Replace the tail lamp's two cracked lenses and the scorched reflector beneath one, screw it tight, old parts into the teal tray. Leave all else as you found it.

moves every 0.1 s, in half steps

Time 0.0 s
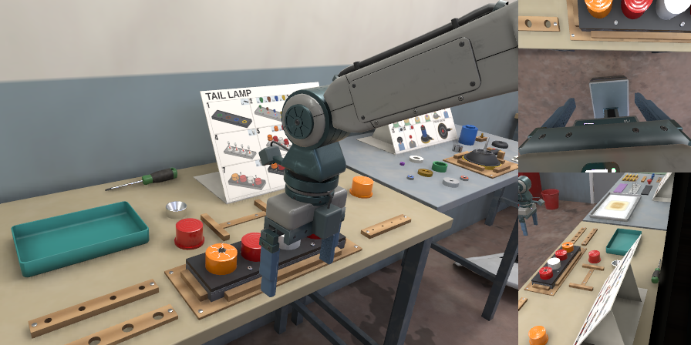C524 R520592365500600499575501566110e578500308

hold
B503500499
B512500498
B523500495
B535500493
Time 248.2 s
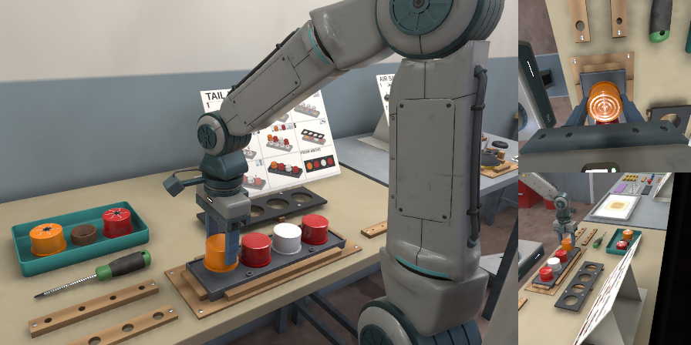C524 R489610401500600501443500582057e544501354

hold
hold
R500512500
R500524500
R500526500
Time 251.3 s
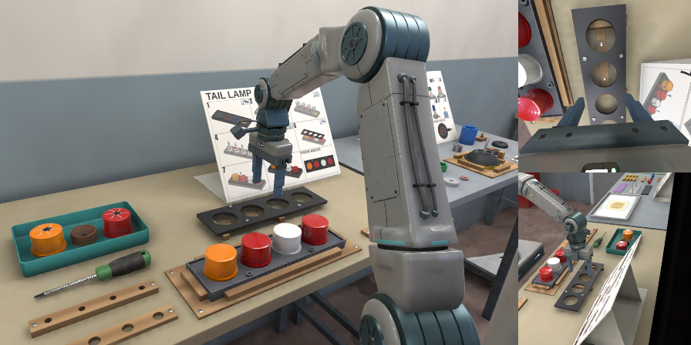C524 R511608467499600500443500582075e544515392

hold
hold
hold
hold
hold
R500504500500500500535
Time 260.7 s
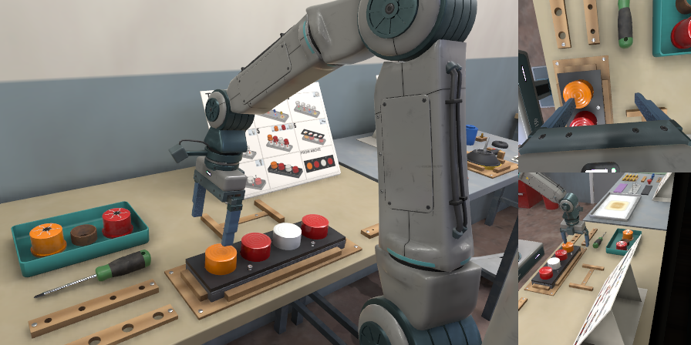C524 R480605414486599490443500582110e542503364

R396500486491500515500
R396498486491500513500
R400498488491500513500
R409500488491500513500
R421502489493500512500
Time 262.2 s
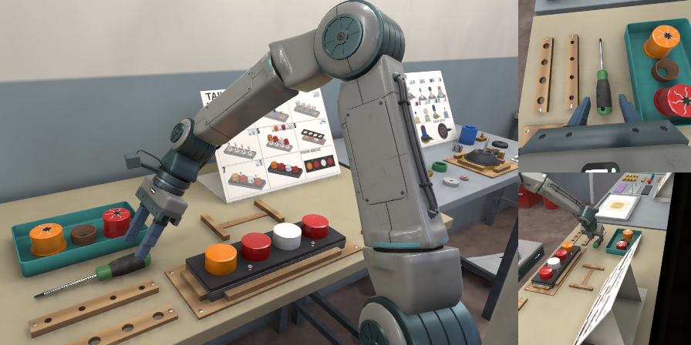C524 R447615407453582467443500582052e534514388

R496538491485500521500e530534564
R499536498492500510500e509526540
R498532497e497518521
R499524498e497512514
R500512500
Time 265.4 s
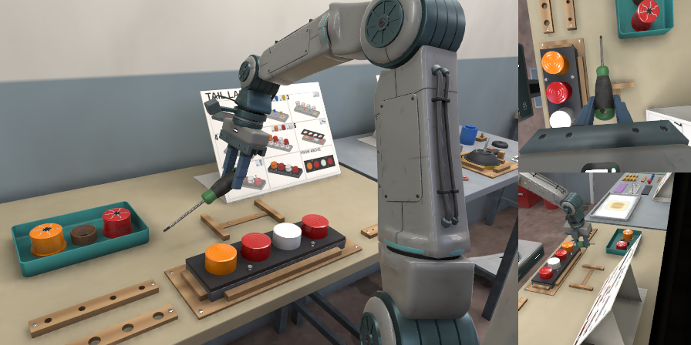C524 R492593442480597487443500582033e547508379

R584466567519500474500
R584466567519500474500
R584470567520500473500
R575480561519500474500
R539510534512500482500
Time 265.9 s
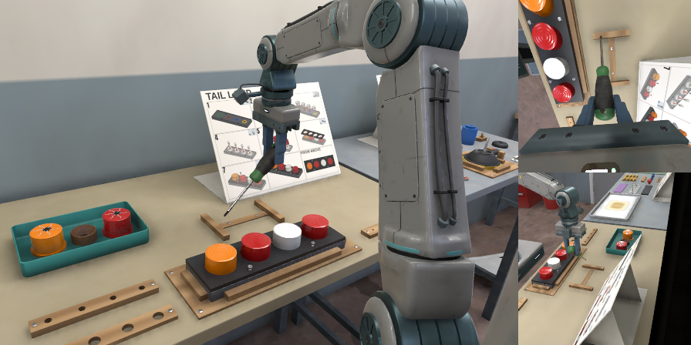C524 R515585460505600504443499582033e548508379

R502538506506498491500
R485544491
R486532490
R492516495500500500500
R496504498
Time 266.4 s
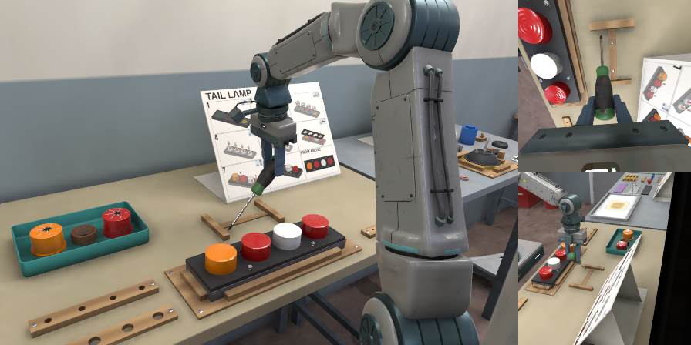C524 R514593459509599507443499582033e546508380

hold
hold
R484490489498500501500
R467482478498500504500
R460478471498500504500
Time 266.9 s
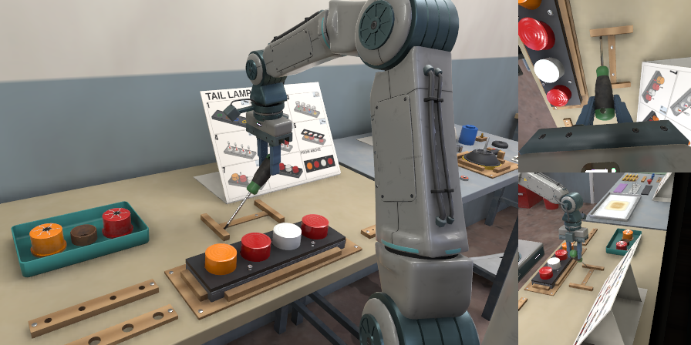C524 R510591457508599507443499582033e546508379

R459478469496500505500
R457478470494500506500
R457478470494500506500
R460482471494500506500
R460486471495500508500
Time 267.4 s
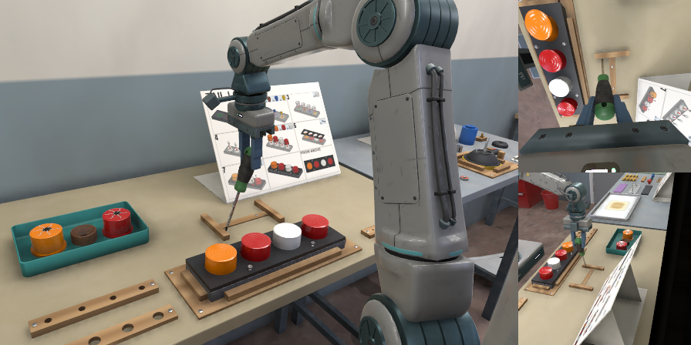C524 R499585450505600503443500582032e544507376

R455490472495500508500
R454494470495500508500
R461502473
R469508477496500505500
R481506486
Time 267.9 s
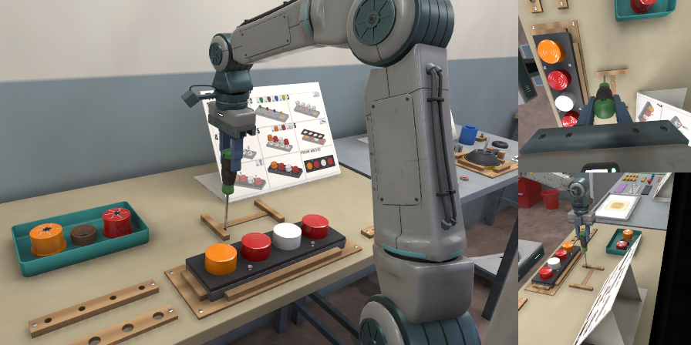C524 R489585442501600501443500582032e542507375

R492504495498500504500
hold
hold
R500500500498500501500
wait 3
R500500500498500501505
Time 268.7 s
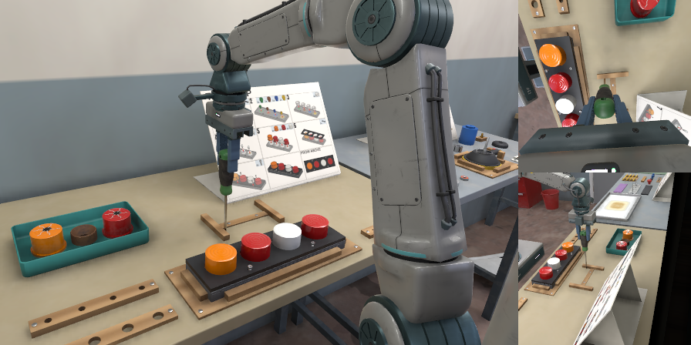C524 R488585442500600500443500582031e542507374

hold
hold
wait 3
R500488500499500503490
R500474500499502503500
R502454499498510501500
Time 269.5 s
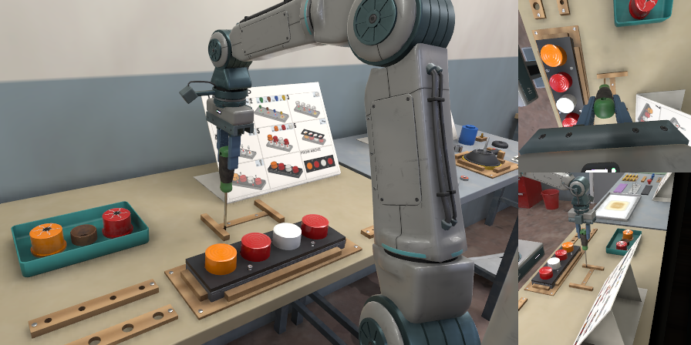C524 R488583442499600500443499582031e542506374

R501444494500518500500
R500448471500526500500
R498462442500532500500
R496480419500532500500
R494494413499530498500
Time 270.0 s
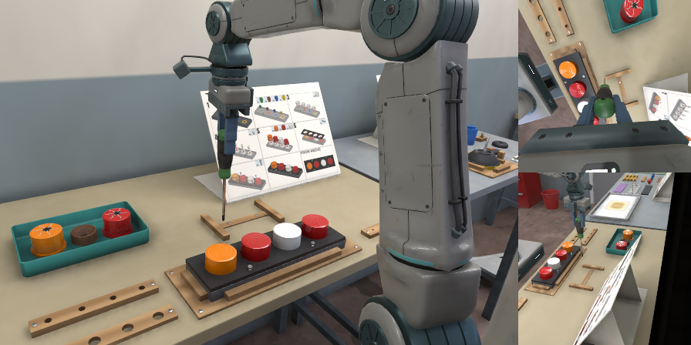C524 R488571433499600500462499593031e544503363

R504500421499528498500
R514504436498524501500
R522504453498518501500
R522504467500512500500
R514502484500506500500
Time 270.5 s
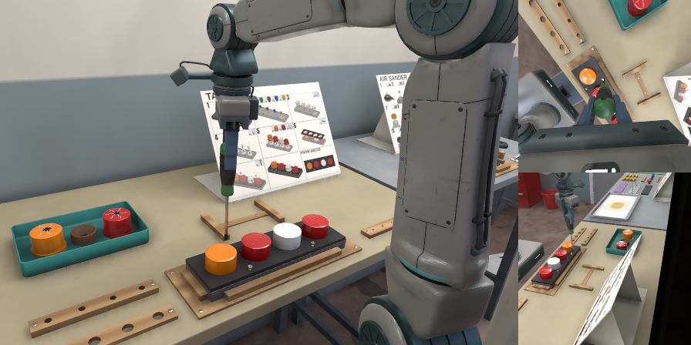C524 R491572415499600500484500599031e548500349

hold
R501500502499500498500
hold
hold
R501502497
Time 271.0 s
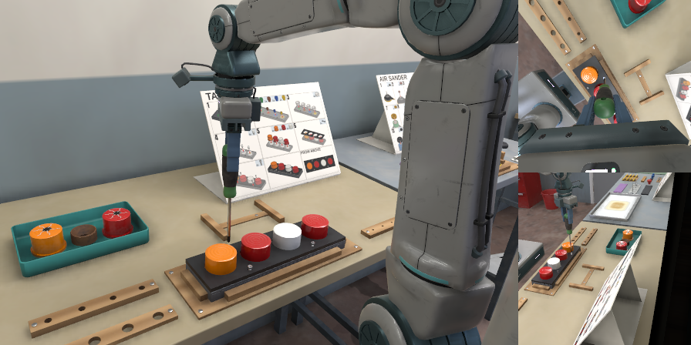C524 R492572415500600500485500599031e548500348

R501508497502500499500
R501514497
R500516500501508502500
R500512500501542502500
R500506500500580500500
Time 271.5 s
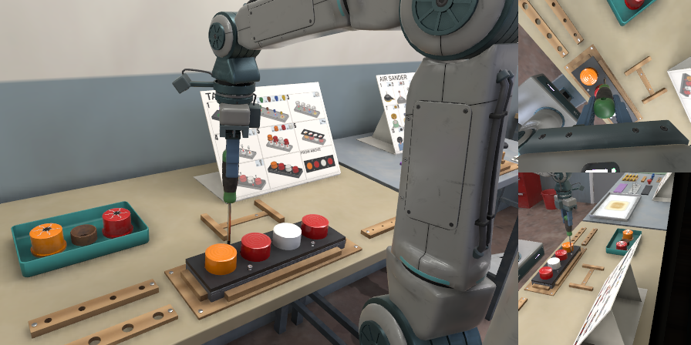C524 R492575414500600501498499600031e548500348

R498506501500598500500
R501506502500602500500
R501506502500602500500
R500506500500602500500
R500506500500602500500
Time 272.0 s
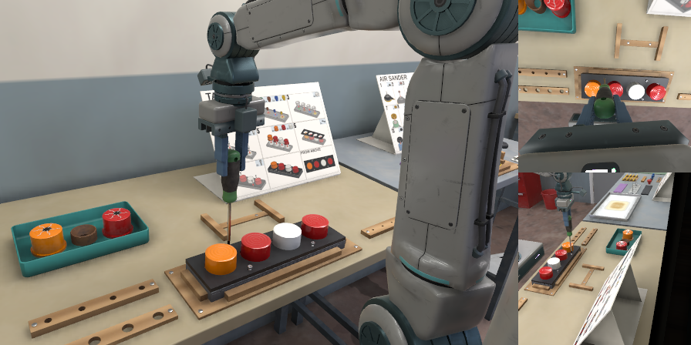C524 R491575414500600500579500561031e548500348

R502506499500600500500
R502506499500600500500
R502506499500596500500
R503506501500562500500
hold
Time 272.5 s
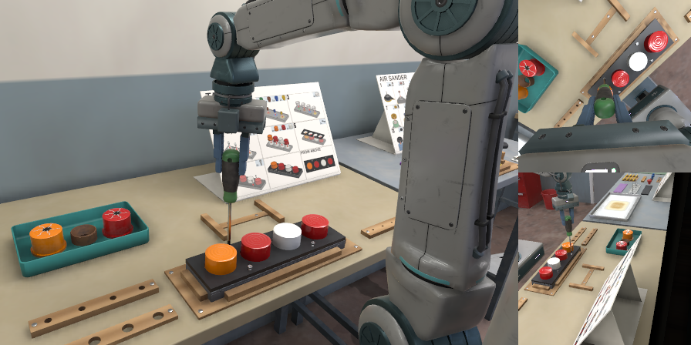C524 R492575414500600501599500484031e548500348

hold
R500506500499500498500
R500504500
R500496500
R500488500499492498500
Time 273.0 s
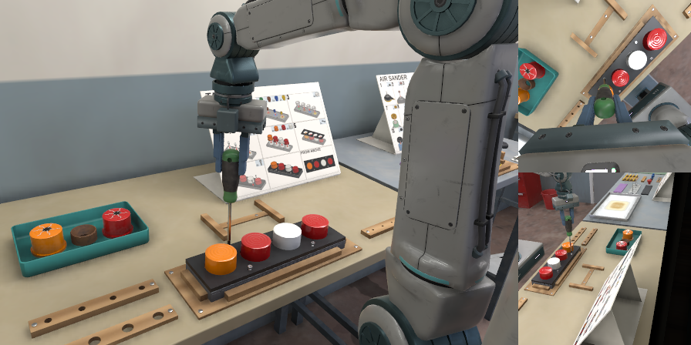C524 R491575414500600500599500483031e548500348

R500488500499454498500
R500494500499414498500
R501500502499396498500
R501500502500392500500
R500500500500390500500
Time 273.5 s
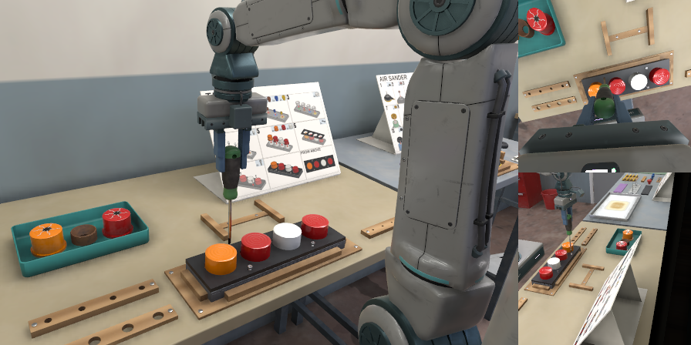C524 R492573414501600500584499554031e548500348

R500498500500390500500
R500500500499392498500
R500500500499392498500
R500500500500390500500
R500498500500390500500
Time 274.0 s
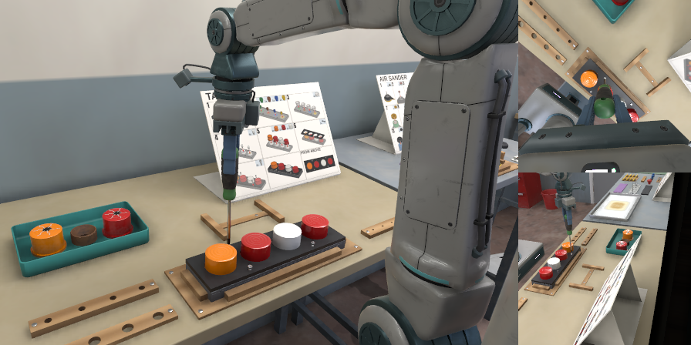C524 R491573414500600500498500600031e548500348

R502500499502392499500
R500500500502392499500
R500500500500390500500
R501498502499390498500
R501500502499390498500
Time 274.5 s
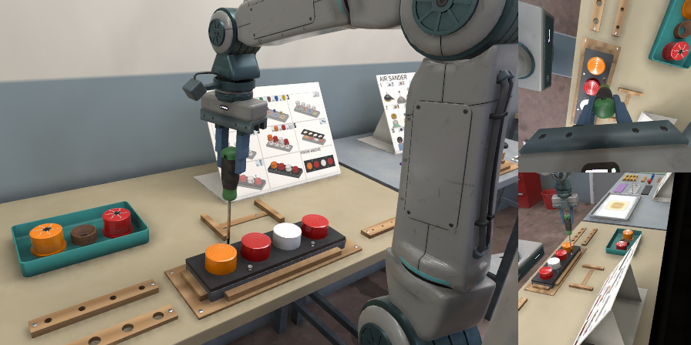C524 R492573414499600501419499559031e548500348

R500502500500398500500
R499508498500436500500
R499514498500486500500
R500512500500546500500
R500508500499592503500
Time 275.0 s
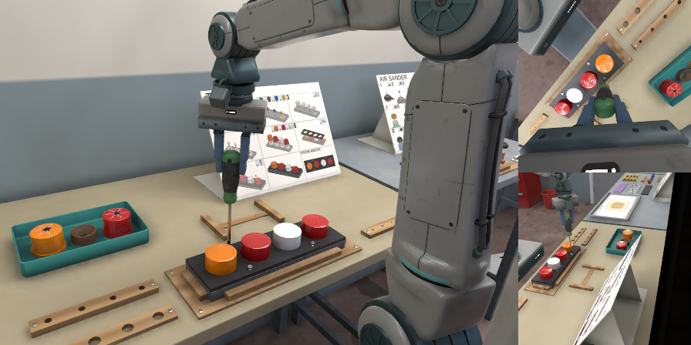C524 R492575414500600501402500519031e548500348

R500506500499614503500
R500506500500618500500
R497508499500620500500
R498508501499620503500
R498508501499620503500
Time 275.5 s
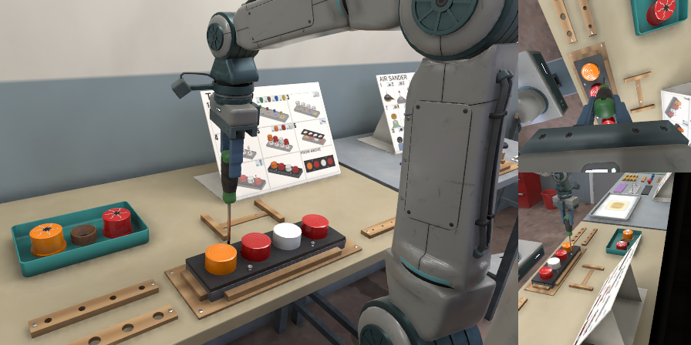C524 R492575414500600501470499595031e548500348

R497508502499620503500
R497508502499620503500
R499508503499620503500
R499508503501620502500
R501508502501620502500
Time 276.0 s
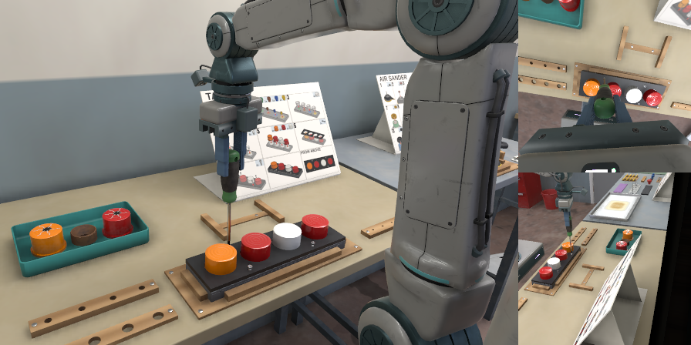C524 R491575414501600500571499570031e547500349

R501508502501620502500
R501508502501620502500
R501508502501620502500
R503508501501620502500
R503508501500620500500
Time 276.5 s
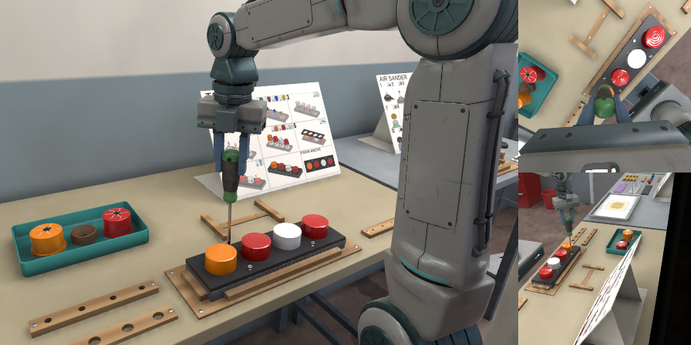C524 R492575414500600500595500468031e548500349

R503508501500620500500
R500508500500620500500
R499508498500620500500
R499508498500620500500
R499508498498612501500
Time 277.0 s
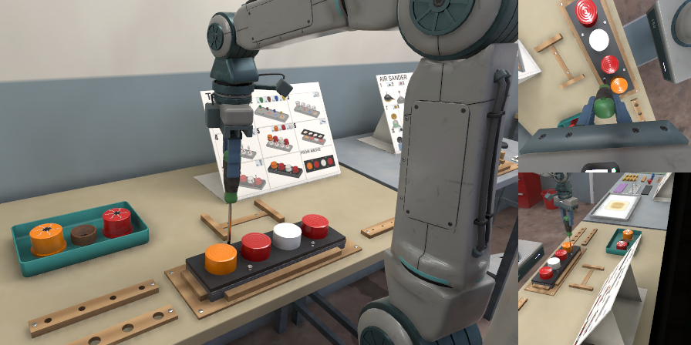C524 R491575414500600500525500403031e548500348

R500508500498572501500
hold
hold
hold
R500498500
R500490500498494501500
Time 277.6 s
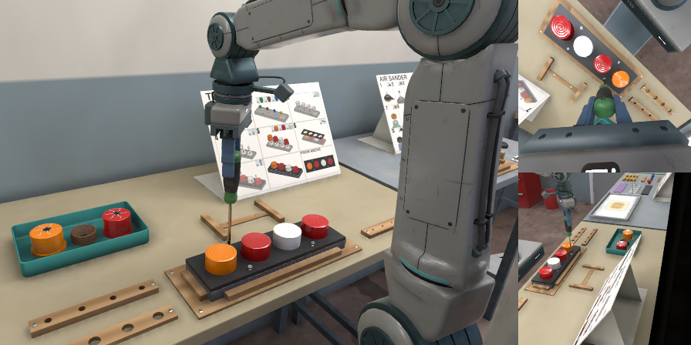C524 R491575414500600500483500401031e548500349

R500488500498452501500
R502494499500408500500
R500500500499388498500
R500500500499384498500
R501500502500382500500
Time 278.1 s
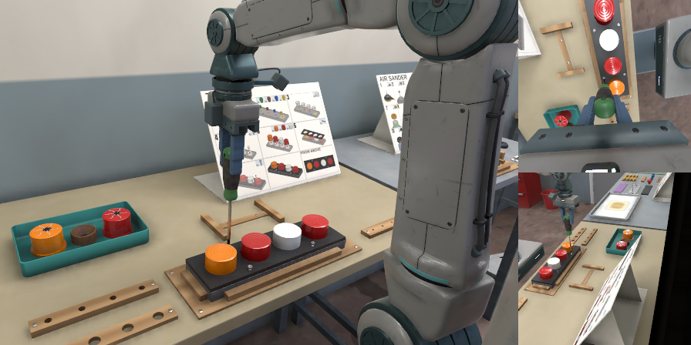C524 R491573414500600499549499413031e548500349

R500500500500382500500
R500500500499382498500
R500500500499382498500
R500500500500382500500
R502500499500382500500
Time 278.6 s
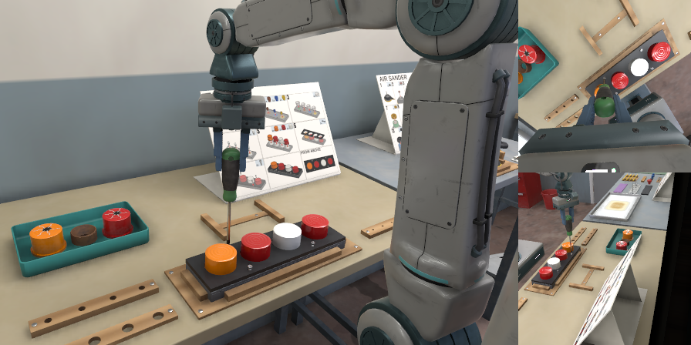C524 R491574414501600499600499504031e548500348

R500500500502382499500
R500500500501382497500
R500498500499382498500
R500498500499384498500
R501500502500384500500
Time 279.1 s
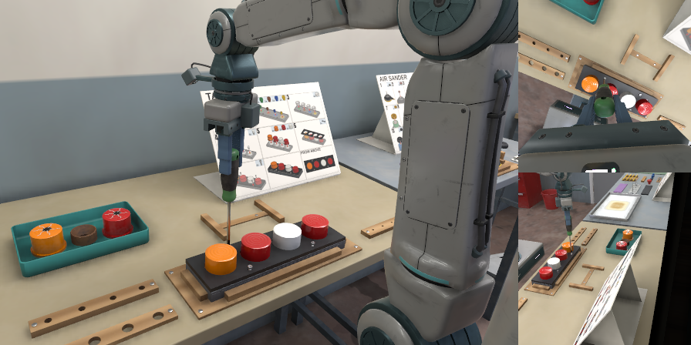C524 R491573414501600500531500595031e548500348

R500500500500382500500
R500500500500382500500
R500500500500382500500
R502500499500382500500
R502498499501382497500
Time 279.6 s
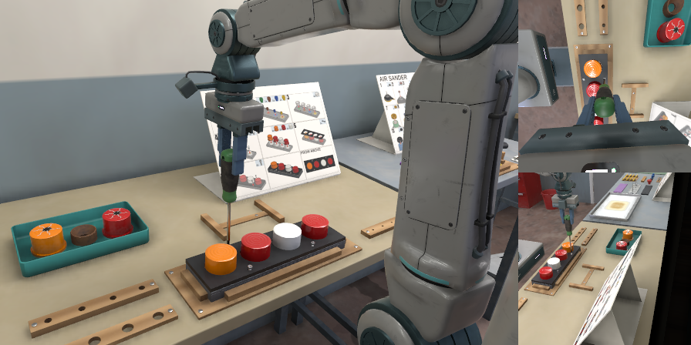C524 R492574414499600500429499571031e548500348

R500498500501382497500
R500502500500390500500
R500510500500432500500
R500516500500484500500
R500514500500544500500
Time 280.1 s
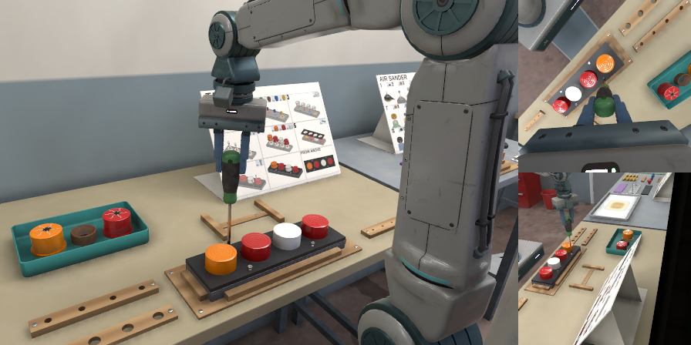C524 R492574414499600501400499505031e548500348

R500514500498592501500
R500514500498616501500
R500514500498620501500
R498514501498620501500
R498514501498620501500
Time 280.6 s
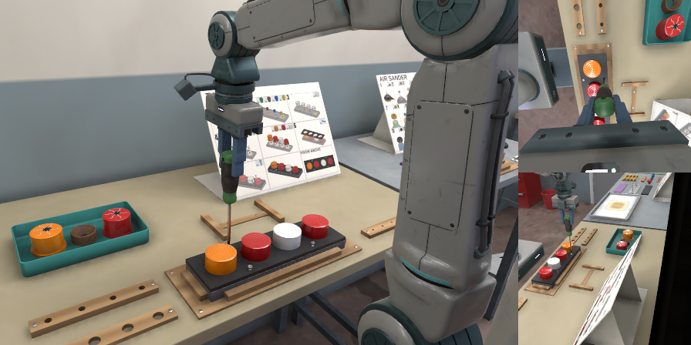C524 R492574414500600501449499586031e548500348

R497514502498620501500
R497514502499620503500
R498514501499620503500
R498514501499620503500
R499514503499620503500
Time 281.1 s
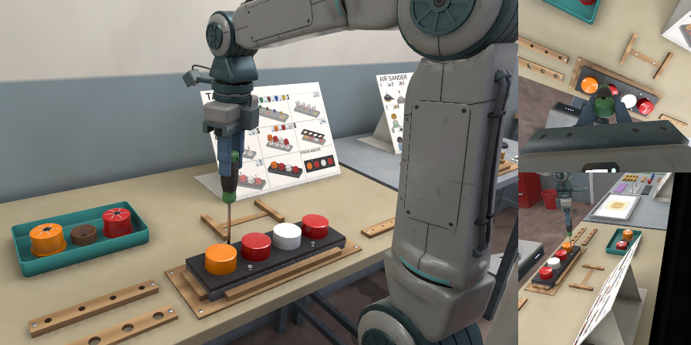C524 R491574414501600501554499584031e547500349

R499514503499620503500
R499514503501620502500
R499514503501620502500
R501514502501622502500
R501514502501622502500
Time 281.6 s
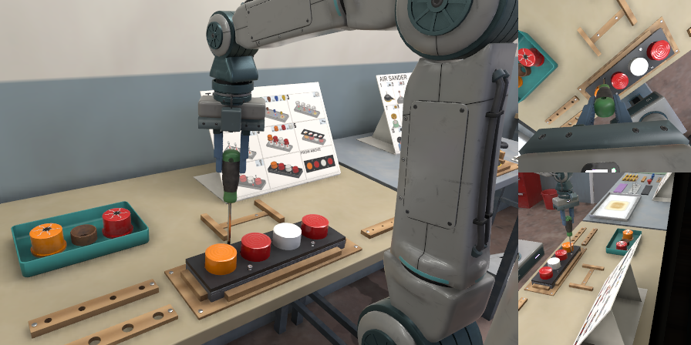C524 R492574414501600500599499490031e547500349

R501514502501620502500
R500514500501620502500
R500514500501620502500
R498514501500620500500
R498514501498620501500
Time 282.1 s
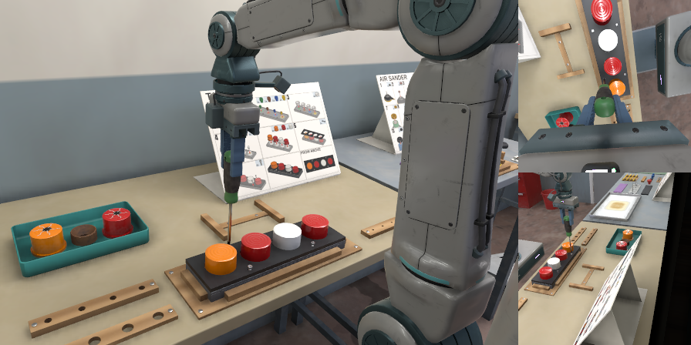C524 R492574414500600500546500411031e547500349

R497514499500612500500
R497514499500572500500
R498514501500528500500
hold
hold
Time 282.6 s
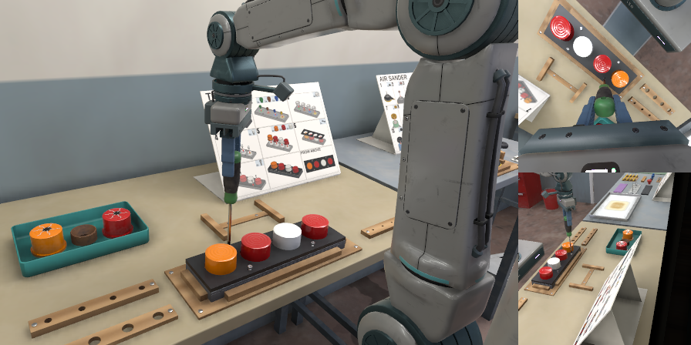C524 R491574414500600500483500401031e547500349

R500502500
R500492500500494500500
R500490500500452500500
R500494500500408500500
R500500500500388500500
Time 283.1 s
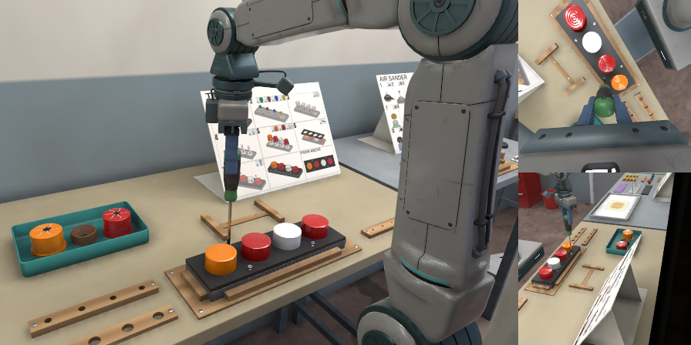C524 R491573414500600500518500402031e548500348

R501500502499382498500
R501500502499382498500
R500500500499382498500
R500500500499382498500
R500500500499382498500
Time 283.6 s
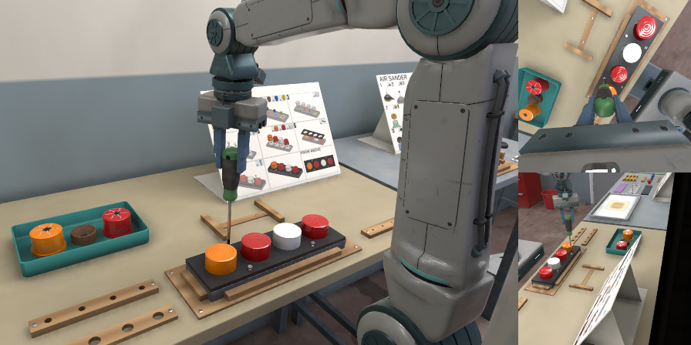C524 R491573414501600500596499472031e548500348

R500500500499382498500
R500500500500382500500
R500500500500382500500
R501500502499384498500
R500500500499384498500
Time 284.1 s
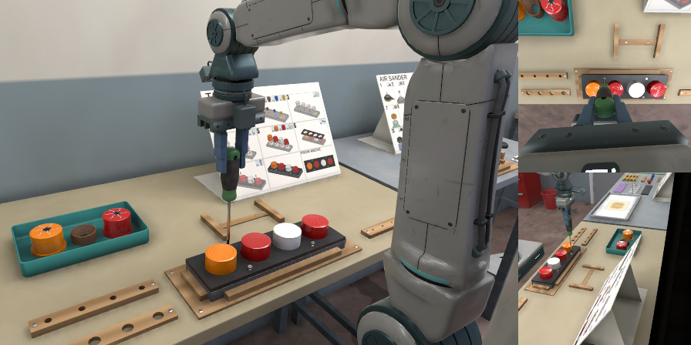C524 R491573414501600500569499573031e548500348

R500500500500382500500
R500500500500382500500
R500500500502382499500
R500500500502382499500
R501498497499382498500
